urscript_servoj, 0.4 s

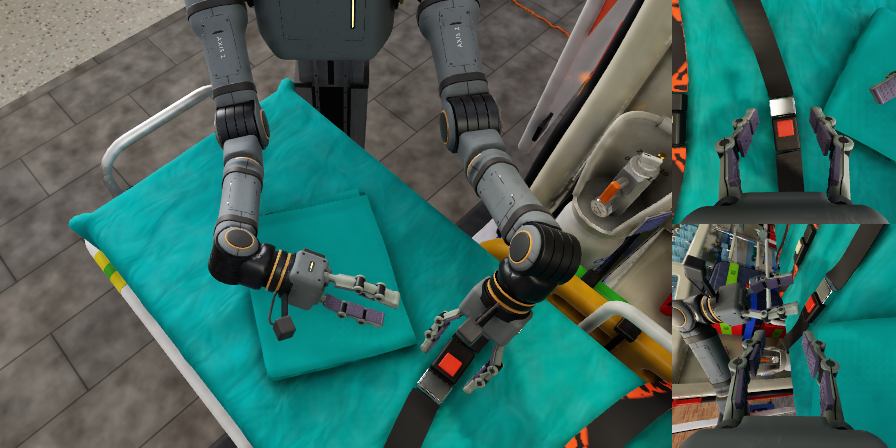R joints 50 -13 60 59 -78 13, 675 111 1217, 21 94 -27, 16 -31 -94, 50. L joints 67 9 48 27 -94 -45, 744 218 1185, 37 -36 -86, -70 -71 0, 69. Torso joints 832. Camera 941 65 1937, -49 -3 -87, -4 100 -1
servoj([0.8805, -0.2342, 1.0478, 1.0250, -1.3576, 0.2240]) # right
rq_move(135) # right
servoj([1.1775, 0.1548, 0.8410, 0.4796, -1.6454, -0.7864]) # left
rq_move(89) # left
set_torso([0.832])

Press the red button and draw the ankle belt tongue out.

servoj([1.1752, 0.0951, 0.6966, 0.3924, -1.4651, -0.7107]) # left
